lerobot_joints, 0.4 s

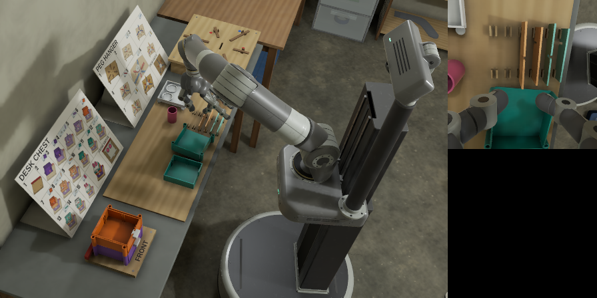R joints -9 47 -64 104 19 79 104, 453 -307 127, -14 5 -99, -95 27 15, 31, tips 0 -29 176, 30 122 159, 0 26 178, -30 124 157. Torso joints 711. Base. Camera 458 1107 1608, -6 -63 -77, -100 -3 9
{"j1.pos": -9.3, "j2.pos": 47.4, "j3.pos": -63.6, "j4.pos": 103.7, "j5.pos": 18.9, "j6.pos": 78.9, "j7.pos": 103.7, "grip.pos": 20, "thumb_x.pos": 0.0, "thumb_y.pos": -28.7, "thumb_z.pos": 176.2, "index_x.pos": 30.3, "index_y.pos": 122.5, "index_z.pos": 159.0, "middle_x.pos": 0.0, "middle_y.pos": 25.7, "middle_z.pos": 178.1, "ring_x.pos": -30.3, "ring_y.pos": 124.0, "ring_z.pos": 157.5, "t1.pos": 711.2, "forward.pos": 0.0, "left.pos": 0.0, "turn_left.pos": 0.0}

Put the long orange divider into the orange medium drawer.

{"j1.pos": -1.7, "j2.pos": 51.5, "j3.pos": -60.6, "j4.pos": 100.5, "j5.pos": 21.3, "j6.pos": 77.1, "j7.pos": 100.1, "grip.pos": 20, "thumb_x.pos": 0.0, "thumb_y.pos": -28.7, "thumb_z.pos": 176.3, "index_x.pos": 30.3, "index_y.pos": 125.7, "index_z.pos": 155.9, "middle_x.pos": 0.0, "middle_y.pos": 25.6, "middle_z.pos": 178.0, "ring_x.pos": -30.3, "ring_y.pos": 124.3, "ring_z.pos": 157.2, "t1.pos": 711.2, "forward.pos": 0.1, "left.pos": 0.0, "turn_left.pos": 0.0}
